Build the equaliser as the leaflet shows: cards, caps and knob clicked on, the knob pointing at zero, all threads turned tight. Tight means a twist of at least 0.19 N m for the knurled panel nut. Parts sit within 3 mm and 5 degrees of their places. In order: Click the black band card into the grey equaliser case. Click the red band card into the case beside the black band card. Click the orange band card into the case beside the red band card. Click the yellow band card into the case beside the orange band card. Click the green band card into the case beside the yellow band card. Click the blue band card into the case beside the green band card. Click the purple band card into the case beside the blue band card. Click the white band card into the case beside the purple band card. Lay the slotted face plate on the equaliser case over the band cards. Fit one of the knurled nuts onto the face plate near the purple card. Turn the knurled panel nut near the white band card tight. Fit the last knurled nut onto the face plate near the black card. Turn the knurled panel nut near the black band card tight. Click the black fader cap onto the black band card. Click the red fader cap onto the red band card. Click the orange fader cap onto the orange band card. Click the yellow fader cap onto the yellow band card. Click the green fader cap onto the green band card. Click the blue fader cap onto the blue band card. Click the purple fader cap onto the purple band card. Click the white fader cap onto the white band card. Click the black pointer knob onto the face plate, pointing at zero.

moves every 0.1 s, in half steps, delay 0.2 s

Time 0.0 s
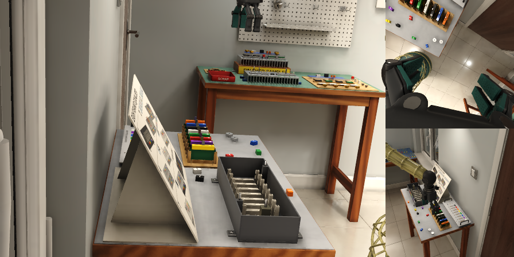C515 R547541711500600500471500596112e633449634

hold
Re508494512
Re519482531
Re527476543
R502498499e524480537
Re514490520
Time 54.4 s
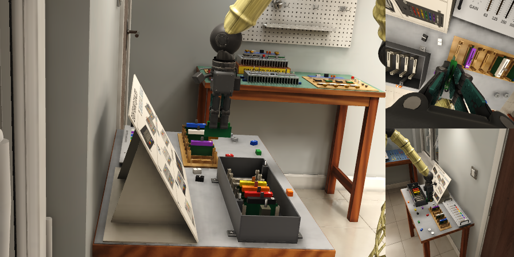C515 R525597606500600501492499600011e592442592

R540502384e555510434
R540502384e558512435
R541502386e558516440
R538502394e554516446
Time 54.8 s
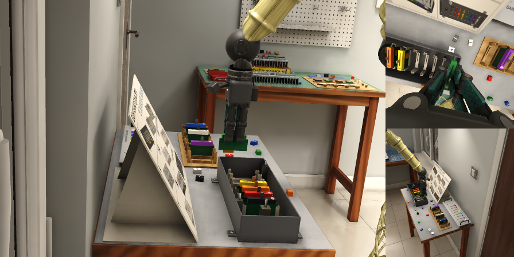C515 R534598581500600501492499600011e605444576

R532502408e547516454
R520510435
R511518466
R503514488
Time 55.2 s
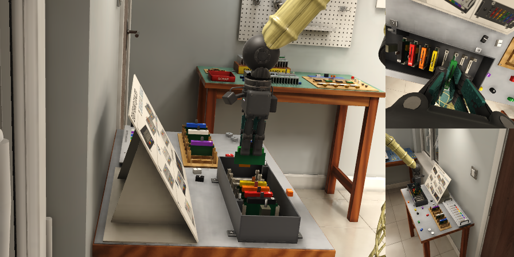C515 R542599559500600501492499600011e618448562

hold
R500498500
hold
hold
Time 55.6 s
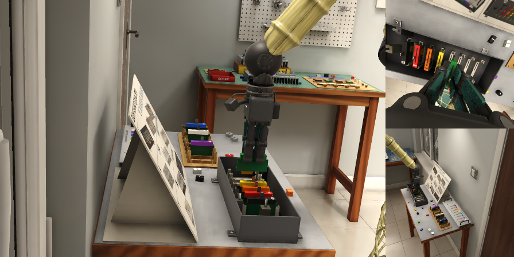C515 R543601556500600500492500600011e618450560

hold
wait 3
R501500502
hold
hold
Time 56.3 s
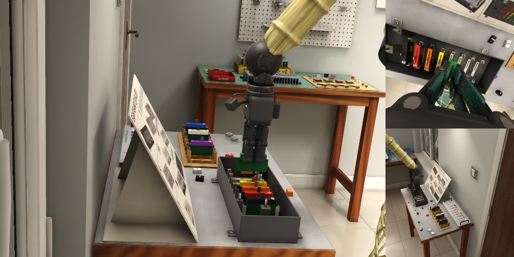C515 R543601556500600500492500600011e618450560

R500498500
hold
R500510500
R500532500
R500548500
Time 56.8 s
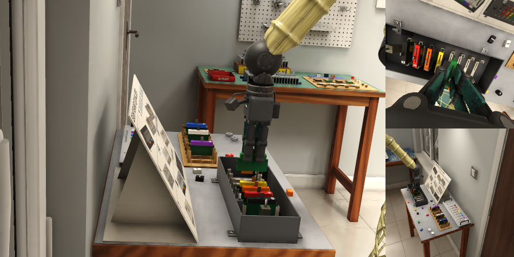C515 R543601556500600500492500600011e618450561

R499550498
R502544499
R503538501
R503536501e480520494
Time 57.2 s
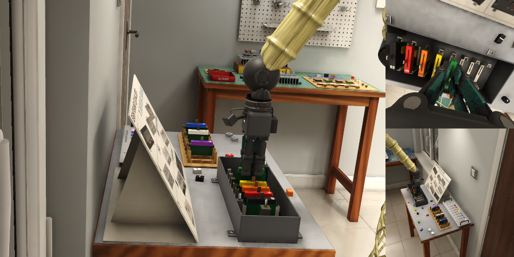C515 R543611556501600501492500600011e612454559

R501532502e483518492
R503528501500502500500
hold
hold
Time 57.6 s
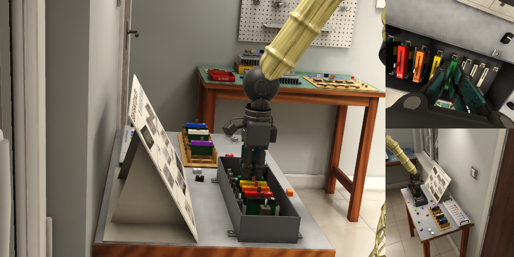C515 R543616556500600500492500600011e608457558

R503516501
R503506501
R503500501
R503494501500500500500
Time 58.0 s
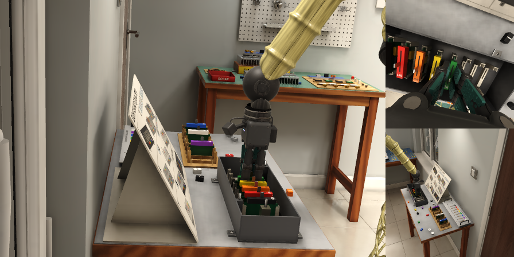C515 R543616556500600500493500600011e608457559

R503492501
hold
hold
R503492501500500500510
R503492501500500500509
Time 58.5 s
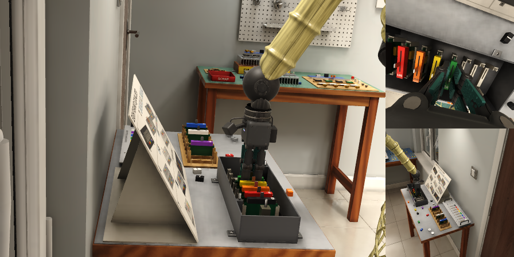C515 R543616556500600500493500600011e608457559

hold
hold
hold
hold
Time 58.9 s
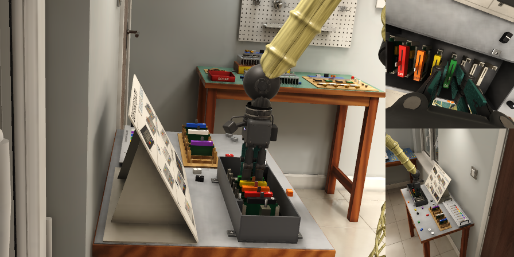C515 R543615556500600500493500600020e608456559

hold
R500472500
R499446503
R499432516
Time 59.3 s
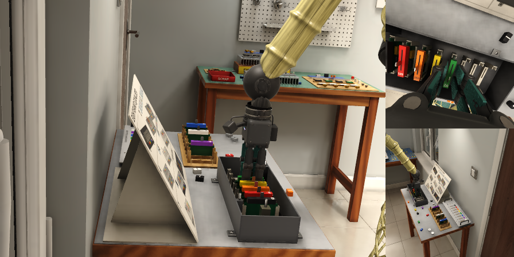C515 R543615556500600500493500600020e608456559

R492436535500500500505e527466520
R481462568e494472534
R472488600502500499500e455478554
R466502620e435480568
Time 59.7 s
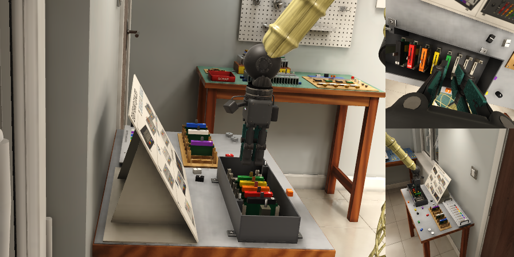C515 R542602560499600499493501600020e615449563

R467504626e433484574
R468502624e436486576
R468502624e438490575
R464502625e439492577
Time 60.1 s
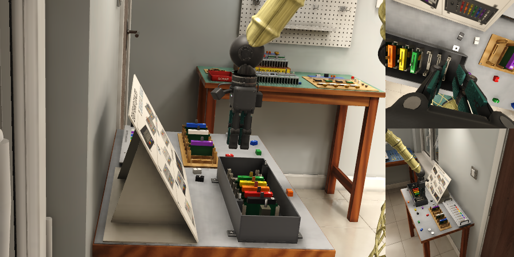C515 R535601585500600500493500600025e603444578

R464502625e444496579
R466502624e449500579
R468502624e451502578
R468502624e453506578
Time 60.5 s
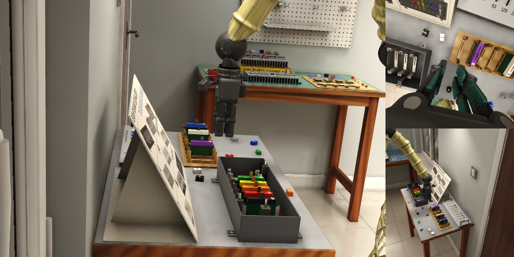C515 R527601612500600499493501600025e589442596

R464502625
R464502625
R465502623
R468500615
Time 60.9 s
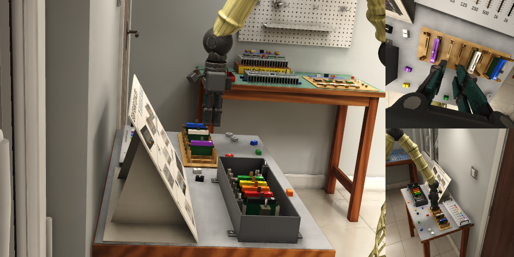C515 R519602640500600499493500600025e578443615

R471502602
R480510571
R490516540
R496510515
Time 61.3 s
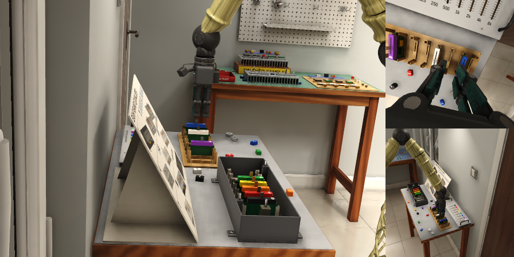C515 R512603665500600499493501600025e571445633

hold
hold
hold
hold
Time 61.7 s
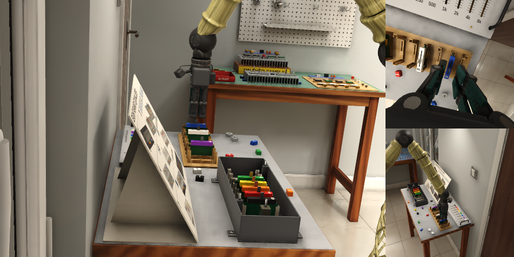C515 R510605671500600500493500600025e568448637

hold
hold
hold
R501498497
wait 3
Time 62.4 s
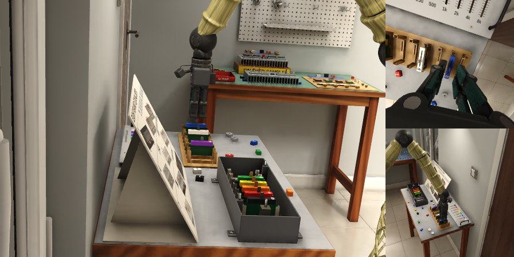C515 R510605671500600500493500600025e568447636

R500520500e485516501
R500542500
R500550500
R500542500
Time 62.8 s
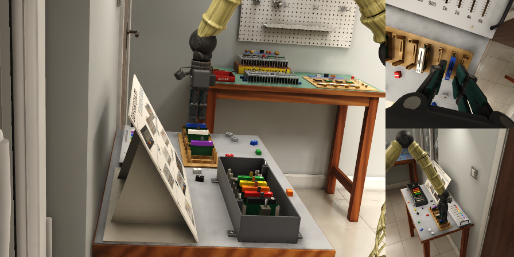C515 R510608670499600500493500600025e567449636

R502522499
R504502498500500500500
hold
hold
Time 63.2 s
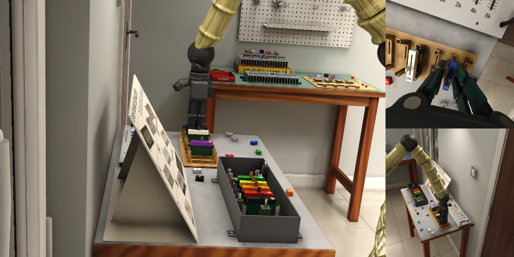C515 R510616671500600500493500600025e562454639

hold
R500500500500500500475
hold
hold
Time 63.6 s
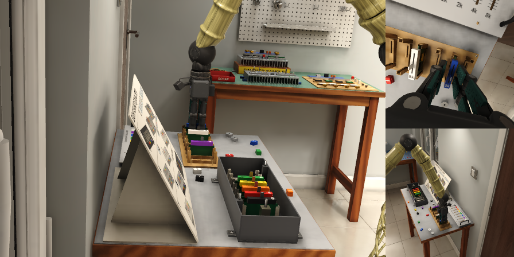C515 R510615670500600500493500600025e562454639

R502498499
hold
hold
hold
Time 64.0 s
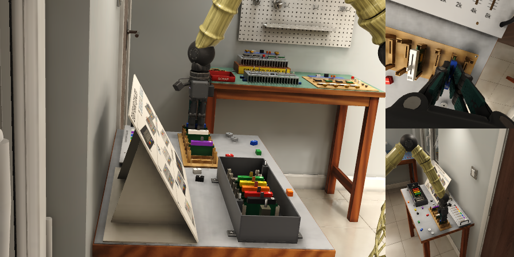C515 R510615671500600500493500600011e562454639

hold
R502472499
R502442499
R503412496
